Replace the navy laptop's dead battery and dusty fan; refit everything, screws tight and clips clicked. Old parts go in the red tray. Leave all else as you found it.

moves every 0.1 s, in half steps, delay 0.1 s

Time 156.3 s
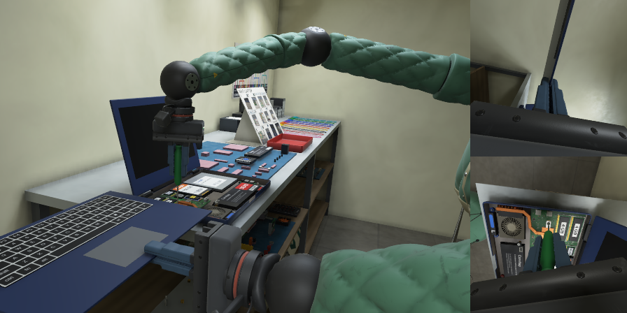C514 R470560450500600500400500493017e561476535 L473562362407500537500400500003e602498264

R502502502498386500500
R502504502498388500500
R504504501500386500500
R504504501500386502500
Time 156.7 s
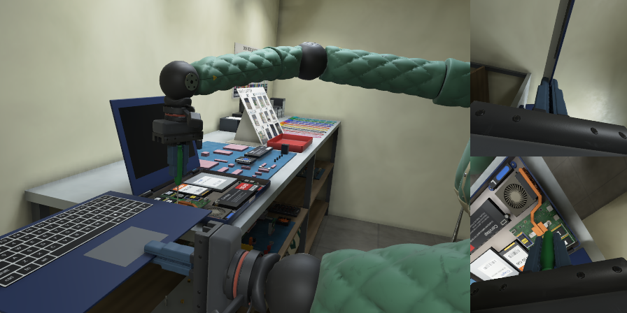C514 R469560450500600500436500423017e560486538 L473562362407500537500400500003e602498264

R504504501500386500500
R502504502500384500500
R502504500500386500500
R504504501500384500500
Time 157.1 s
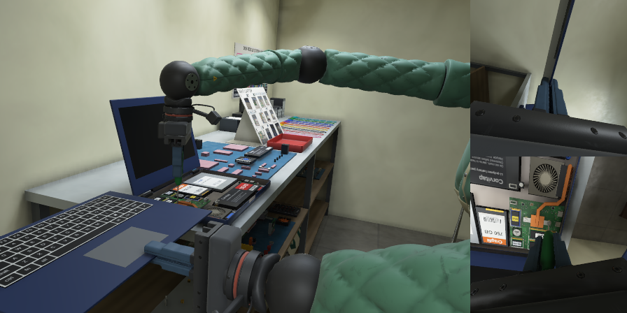C514 R469560450500600500511500401017e560489538 L473562362407500537500400500003e602499264

R504504501500384500500
R504504503498386500500
R504504503498386500500
R504504503500384500500
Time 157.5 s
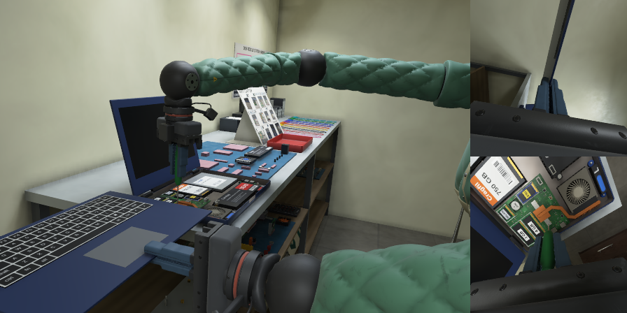C514 R469560450500600500579500439017e560492539 L473562362407500537500400500003e602499264

R504504501500384500500
R504504501500382500500
R504504501500386500500
R504504503500386500500
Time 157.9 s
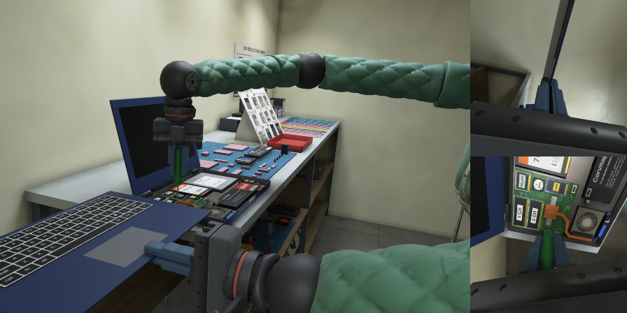C514 R470560450500600500599500516017e560494539 L473562362407500537500400500003e602499264

R504504503500386500500
R504504503500384500500
R504504501500386500500
R504504501500386500500
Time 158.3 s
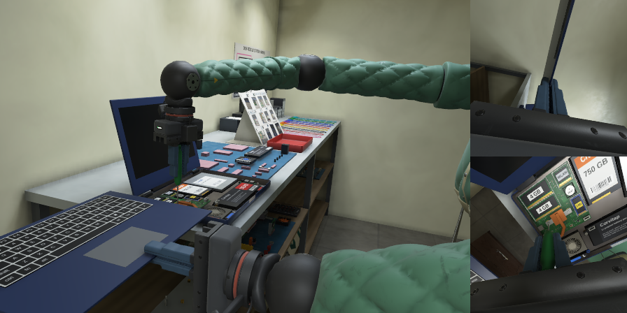C514 R470560450500600500557500582017e560495540 L473562362407500537500400500003e602499264

R502504502500384500500
R502504502500382498500
R504504503500386500500
R504504501500394500500
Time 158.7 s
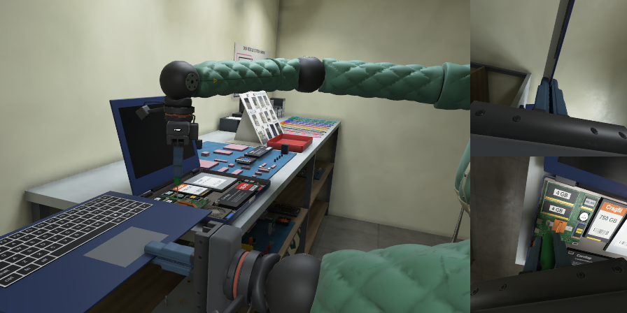C514 R469560450500600500480500598017e560497540 L473562362407500537500400500003e602499264

R504504503500430500500
hold
R504504503500494500500
hold
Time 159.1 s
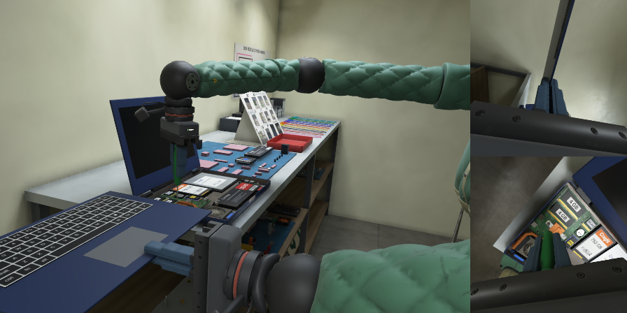C514 R469560450500600500443500582017e560497540 L473562362407500537500400500003e602499264

hold
R504484503
R505464505500500500500e496482485
R513446520500508500500e503470505
R525442541500516500500e511476530
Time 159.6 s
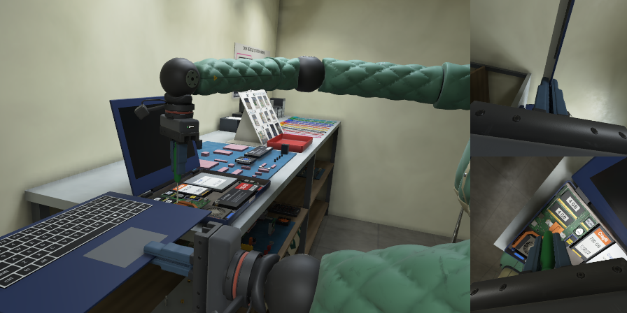C514 R470558450500600500443500582017e560495540 L473562362407500537500400500003e602499264

R542460576500530500500
R555480603500542500500
R561494618500548500500
R561496618498550498500
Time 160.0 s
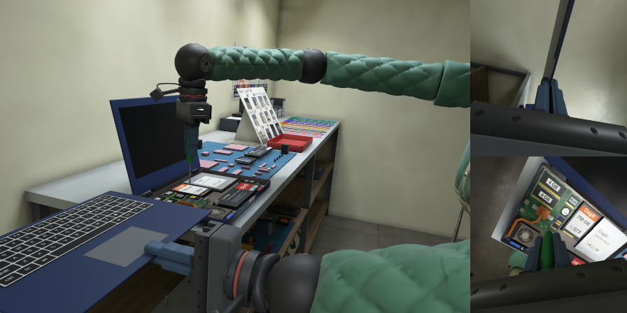C514 R477550464499600500460499592017e566490556 L473562362407500537500400500003e602498264

R561496618498550498500
R561496616500548498500
R563496617500548498500e561496592
R563496617500548498500
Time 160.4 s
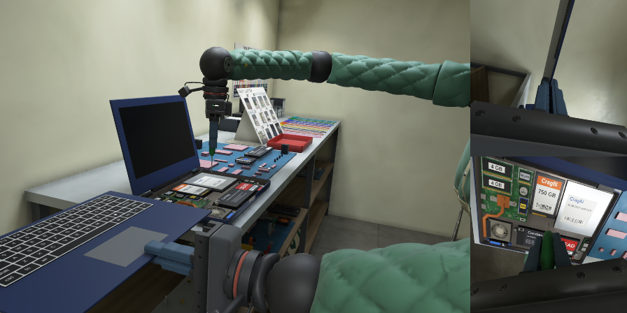C514 R489549488500600500494500600017e578489579 L473562362407500537500400500003e602498264

R563496619500550500500
R561496616500548500500
R559496616500548498500
R561496618500550498500e575498570
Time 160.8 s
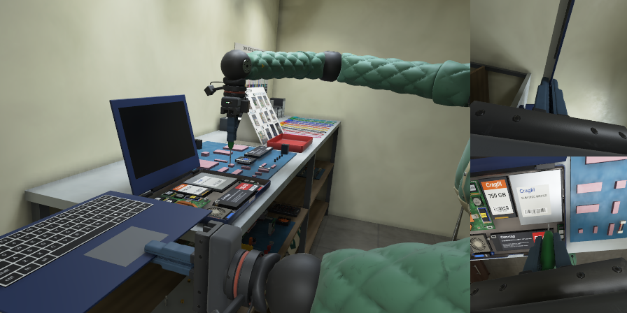C514 R502549512499600500528500596017e594488599 L473562362407500537500400500003e602498264

R561496616500550500500e581496569
R563494617500548500500
R563496617500548498500
R563498619500548498500
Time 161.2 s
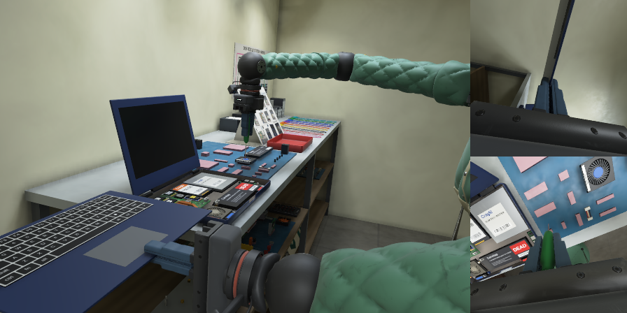C514 R514549536500600500560500580017e613487615 L473562362407500537500400500003e602498264

R561496618500550500500e590502552
R561496618500550500500
R561494616500548500500
R563496617500548500500
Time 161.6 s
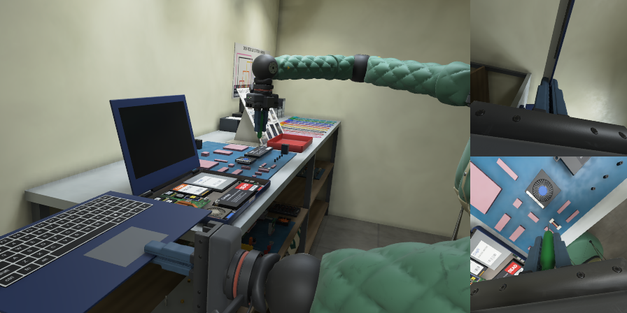C514 R526549560500600500584500554017e634487627 L473562362407500537500400500003e602498264

R561496614500548500500e584504531
R561496616502548498500
R561496618502548498500
R561498616500548500500
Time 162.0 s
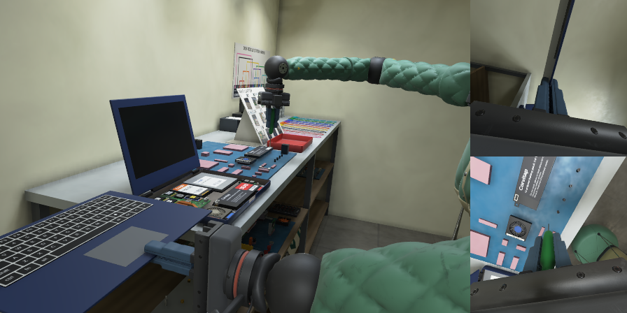C514 R538548584500600500598500522017e655489635 L473562362407500537500400500003e602498264

R561498616500548500500e578506516
R561498616500548500500
R552500607500544500500
R546506599500540500500
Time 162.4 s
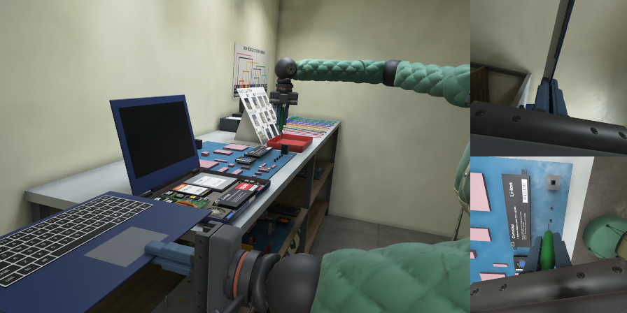C514 R551548608500600500599500488017e673491639 L473562362407500537500400500003e602499264

R533508577502532500500
R523506553502522500500
R512500524500510500500
R507498507
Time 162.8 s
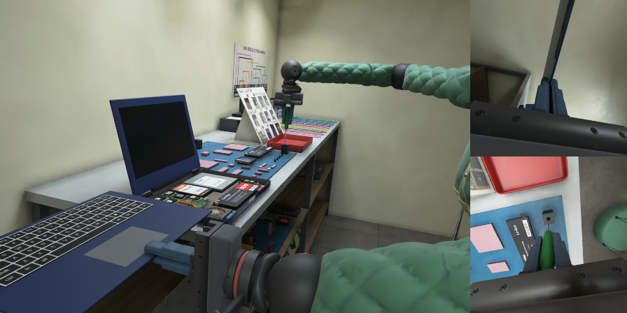C514 R558550624500600500594500465017e683493640 L473562362407500537500400500003e602499264

hold
R502498500502500500500
hold
R502498500500500500500
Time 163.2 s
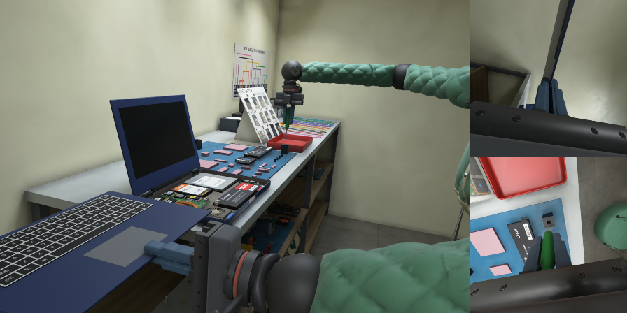C514 R558550625500600500593500463017e684493640 L473562362407500537500400500003e602499264

hold
R504508499e488498500
R504518499e488502500
R504526501e488504500
R504530501e490510500 Le495514503
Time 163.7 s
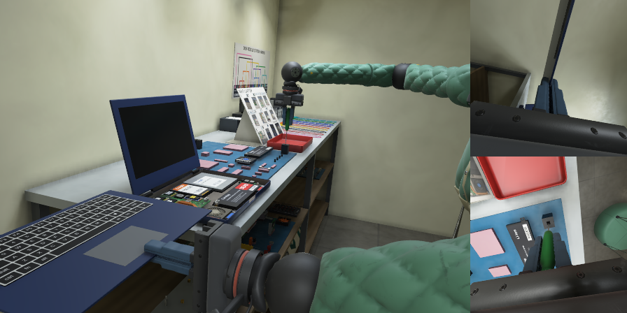C514 R558552625500600500593500463017e684493640 L473561362407500537500400500003e601498264

R502530500e488510500
R502538500e486514500
R502532500e486510500
R504528501e488510500
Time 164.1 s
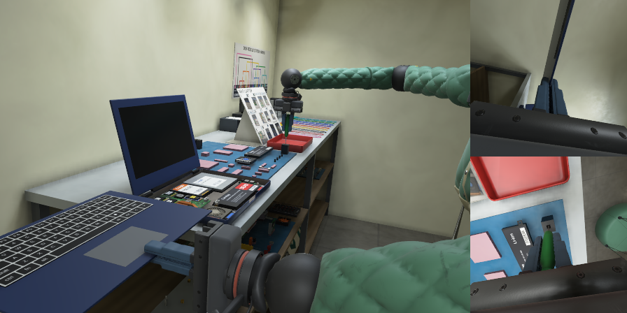C514 R558559625500600500593500463017e684495640 L473562362407500537500400500003e602498264

R502510500e488504500 Le493504505
Re492498499
Le494512501
Re488504500
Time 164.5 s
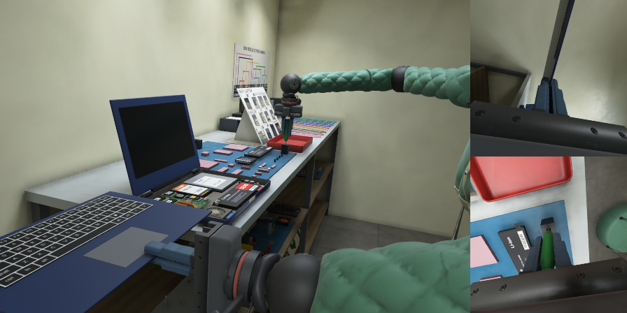C514 R558563625500600500593500463017e684496640 L473562362407501537499400500003e602499264

R502498500
hold
hold
R502498500500502500528
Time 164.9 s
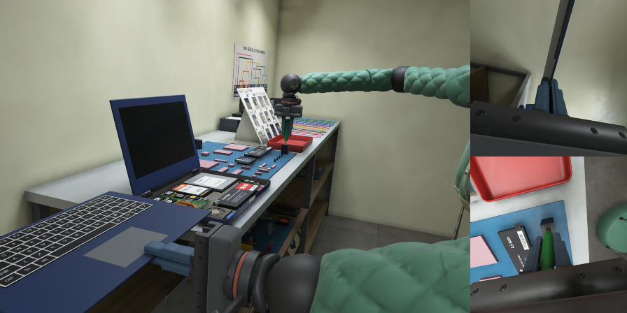C514 R558563625500600500593500463017e684496640 L473562362407500537500400500003e602498264

hold
hold
hold
hold
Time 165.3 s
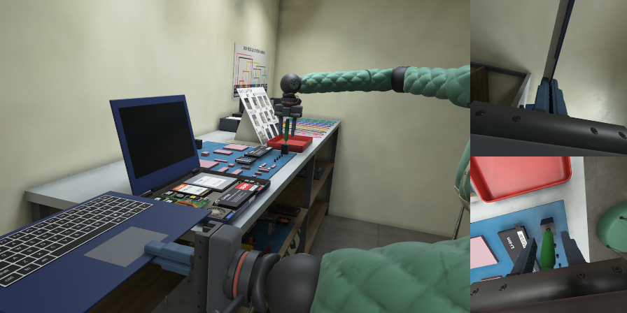C514 R558563625501600500593500462045e683496640 L473562362407500537500400500003e602498264

hold
R494496479
R486498455500498502500
R476500429500490502497e454498496
R472502414500482500500e444494494
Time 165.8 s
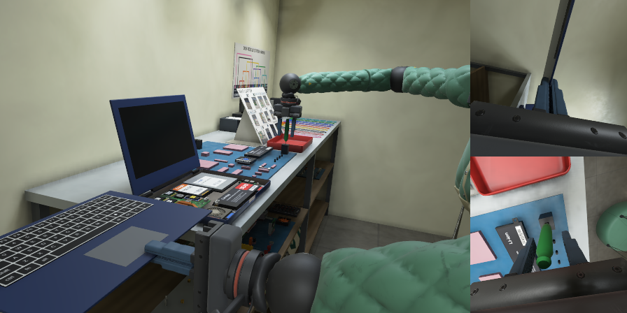C514 R557563620500600500593500463045e681496640 L473562362407500537500400500003e602498264

R468504393500468500500e430496492
R468508383500458500500e421498488
R467510374498450500490e413498485
R467510376498450500485e412504483
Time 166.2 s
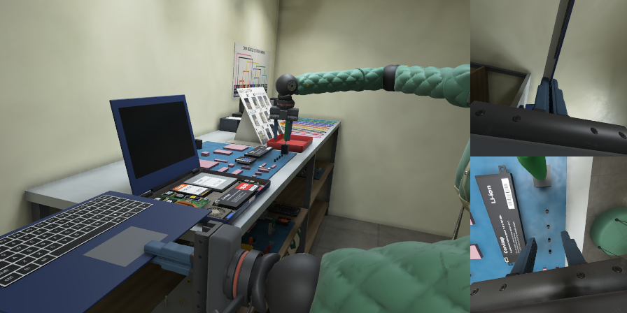C514 R550564600500600501599500483042e669495639 L473562362407500537500400500003e602498264

R466508380500450500500e406502478
R466510378500450500495e401500473
R466510378498450500500e400502468
R467508376498448500495
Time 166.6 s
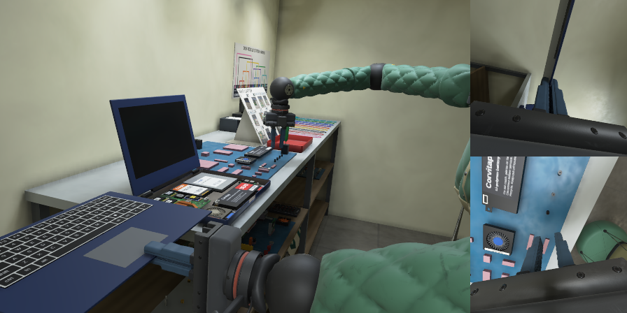C514 R542567574500600501598499519022e652495635 L473562362407500537500400500003e602499264

R467512374498448502500
R468510379500450502500
R468508379500450500500e397504450
R467508376500450500500e393502441
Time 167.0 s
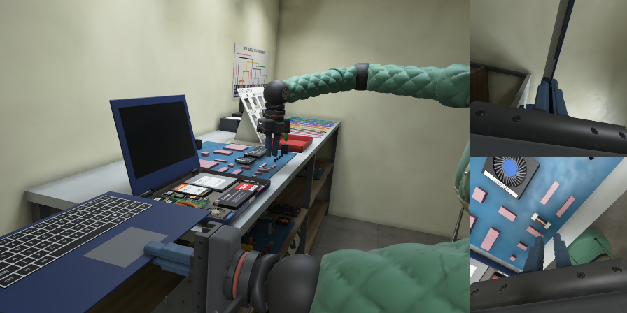C514 R535569548500600500584500554017e632496627 L473562362407500537500400500003e602499264

R466510378498450500500e394508435
R466510378498450502497e398512431
R469508387498452502500
R473508398500458502500
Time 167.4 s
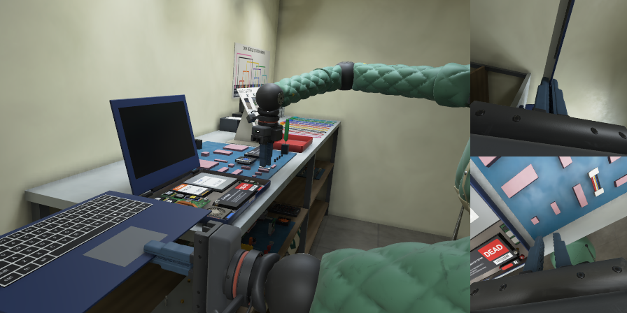C514 R527572523501600500560500580016e611496615 L473562362407500537500400500003e602498264

R479502421500468500500
R487502447500478500500
R494500477
R501498492500496502500
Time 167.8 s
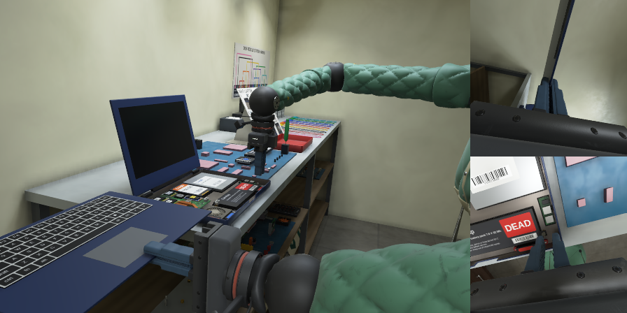C514 R522573506501600500539499592014e599498604 L473562362407500537500400500003e602498264

hold
hold
R500514500
R500528500
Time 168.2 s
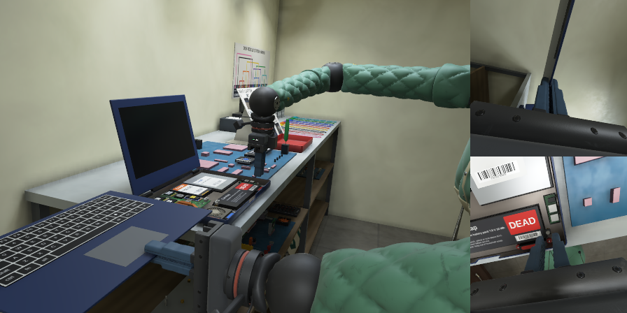C514 R522574504500600500537500593014e598498604 L473562362407500537500400500003e602498264

R502532500
R502522502
R502514500
hold
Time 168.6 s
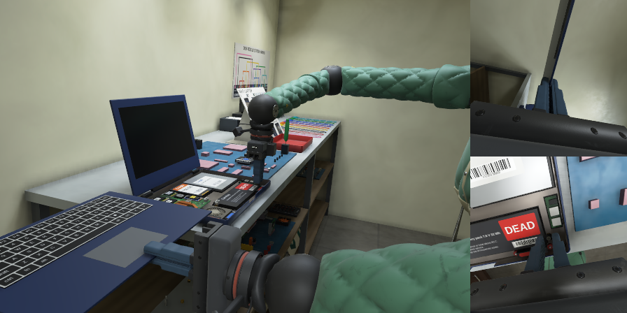C514 R522580504500600500537500593014e597501603 L473562362407500537500400500003e602498264

R502500500
R502498502498500500486
hold
hold
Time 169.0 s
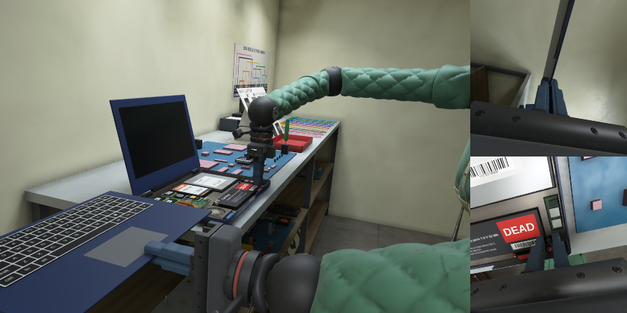C514 R522581504500600500537500593014e597502603 L473562362407500537500400500003e602498264

hold
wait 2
R504494501
R504492501
hold
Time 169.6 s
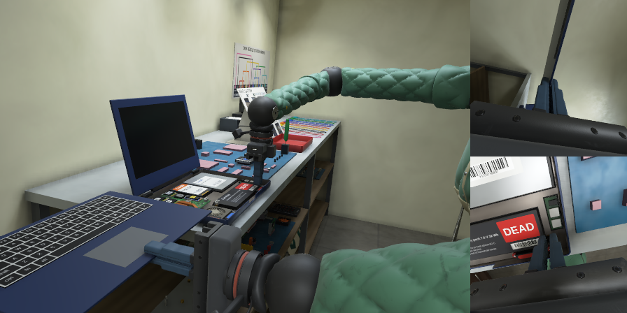C514 R522580504500600500537500593006e597502603 L473562362407500537500400500003e602498264

hold
R502496500
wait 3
R502480500e493488493 Le489506504
R503464507500502500500
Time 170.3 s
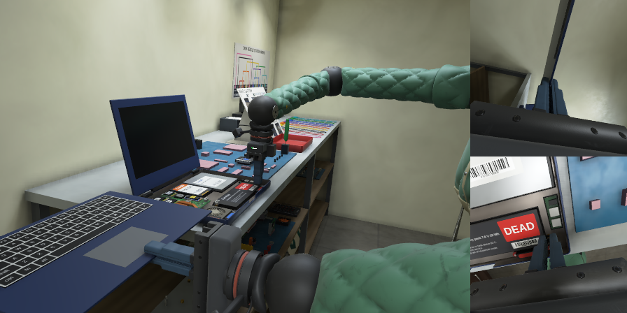C514 R522580504501600500537500593006e597502603 L473562362407500537500400500003e602498264

R511458528502512500500
R521468556500524500500
R529482588500536500500
R534492609500544500500
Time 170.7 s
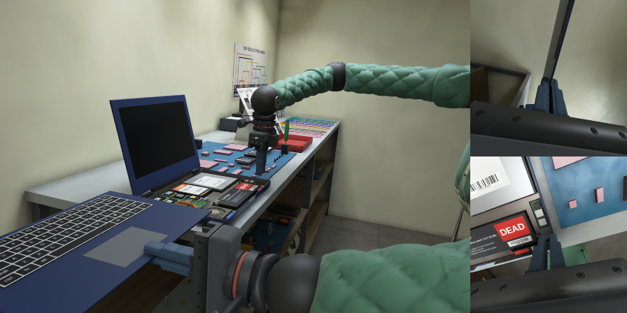C514 R524573512500600500548500588006e602497607 L473562362407500537500400500003e602498264

R536496618500548500500e579502558
R536498618500550500500e582498555
R536496620500550500500e584498551
R538498618502550500500e583504547
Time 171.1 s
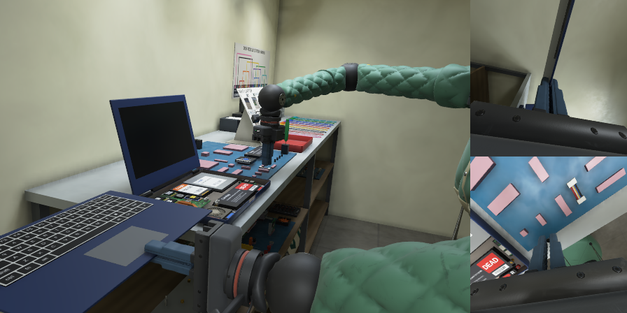C514 R531573536500600499575500566006e620497621 L473562362407500537500400500003e602498264

R540496621502550500500e586504543 Le487502504
R538498620500550500500e581502536
R538502620500550500500e580508532
R536496620500550500500e576504528
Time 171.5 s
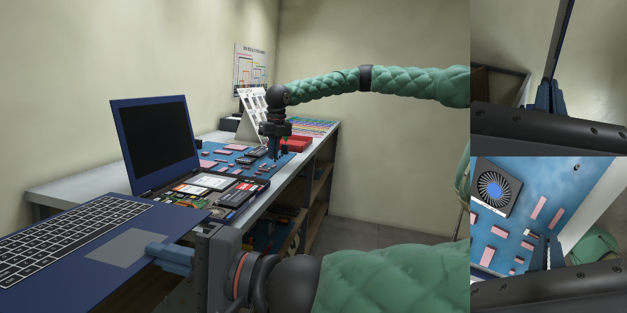C514 R539573561500600500594500535006e640497631 L473562362407500537500400500003e602499264

R538498620500550498500e577506526
R538498620500550500500e573508521
R538498620502550500500e574504519
R538498618502550500500e565502513
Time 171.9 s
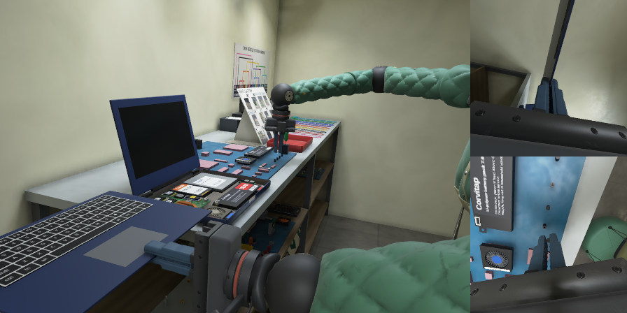C514 R546573585500600500600500500006e658497637 L473562362407500537500400500003e602498264

R535496612500546500500 Le492508501
R531496599500540500500e547506508
R522496573500530500500
R518504550502520500500
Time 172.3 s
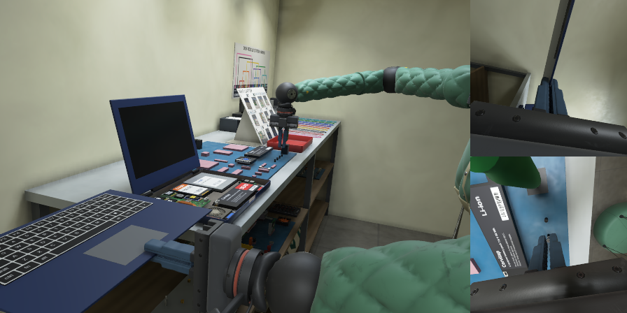C514 R553572607500600500595500469006e672497639 L473562362407500537500400500003e602498264

R508496526502510500500
hold
hold
hold
R503512496
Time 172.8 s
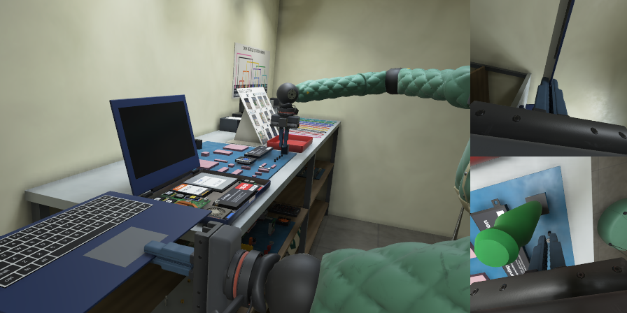C514 R554572612500600500593500463006e676498640 L473562362407500537500400500003e602499264

R501526494
R501528494
R500520498
R502514498
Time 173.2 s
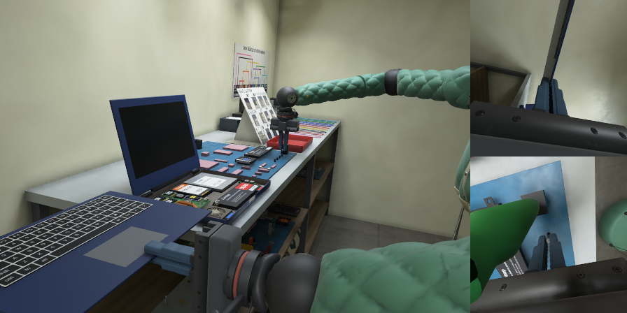C514 R554577611500600500593500463006e675500640 L473562362407500537500400500003e602499264

R502512498
hold
hold
hold
